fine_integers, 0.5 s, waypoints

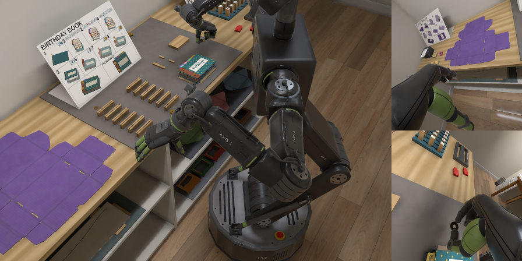R 275 -478 884, 1 -1 -100, -76 -65 0, 8, tips 17 26 107, 19 56 108, 6 44 67, -10 41 60, -22 41 54. L 401 389 1099, 0 0 -100, -100 0 0, 96, tips 15 12 123, 21 -106 124, 4 -106 125, -13 -107 122, -28 -104 102. Base. Camera 274 1145 1990, 2 -69 -73, -100 -2 -2
27528,-47783,88373,28532,-13028,138,822,1720,2640,10684,1857,5555,10820,641,4368,6738,-971,4143,6034,-2161,4059,5408,40051,38936,109903,22253,-22161,65,9600,1508,1198,12309,2108,-10566,12424,399,-10619,12530,-1253,-10690,12154,-2813,-10438,10222,0,0,0

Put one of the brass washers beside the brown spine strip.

34696,-35288,87710,28542,-13041,70,0,1719,3039,10490,1984,4947,10521,642,4479,6497,-971,4245,5823,-2169,4110,5275,40190,38980,109826,22232,-22147,63,9600,1508,1198,12309,2108,-10565,12424,399,-10619,12530,-1253,-10690,12154,-2813,-10438,10222,-1,24,-2
